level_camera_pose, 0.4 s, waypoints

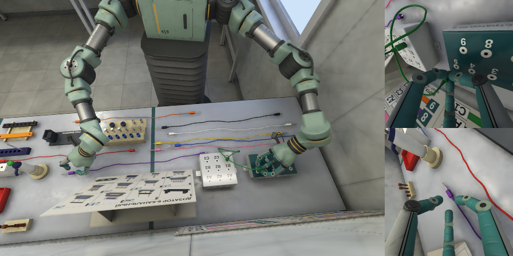R -505 725 181, -66 71 -25, 66 71 25, 27, tips 0 -22 147, 19 11 146, -19 11 146. L 276 694 165, -53 79 -31, 68 61 40, 4, tips 0 8 143, 11 -3 143, -11 -3 143. Base. Camera 777, 0 89 45, 100 0 0
R374681295434571475566571525027t500500500i500500500m500500500 L569673291447579469568561540004t500500500i500500500m500500500 B500500500

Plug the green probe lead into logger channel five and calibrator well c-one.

R374681295434571475566571525028m501499500 L570675292447579469568561540013t500499499i471504481m528503482
